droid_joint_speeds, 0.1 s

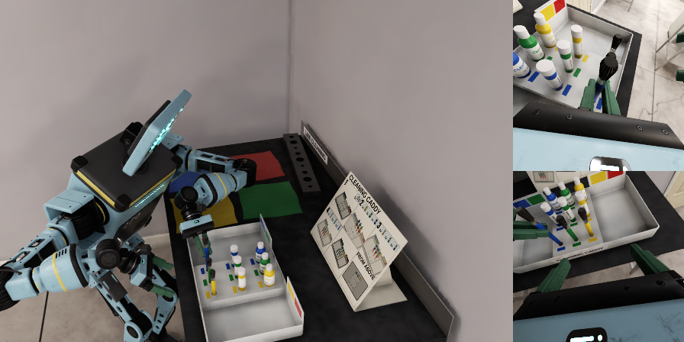R joints 128 87 -83 136 -92 50 -166, 468 -272 153, 61 48 -64, 62 -78 0, 110. L joints 117 15 -83 124 -143 81 -107, 478 -84 122, 67 -46 -58, -57 -82 -1, 13. Torso joints 342. Base. Camera 1242 -1085 1216, -42 74 -53, 88 48 -2

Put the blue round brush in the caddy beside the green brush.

[0.00, 0.00, 0.00, 0.00, 0.00, 0.00, 0.00, 0.00, -0.02, 0.01, -0.03, 0.02, -0.04, 0.00, 0.02, 0.93, 0.000, 0.000, 0.000, 0.00]
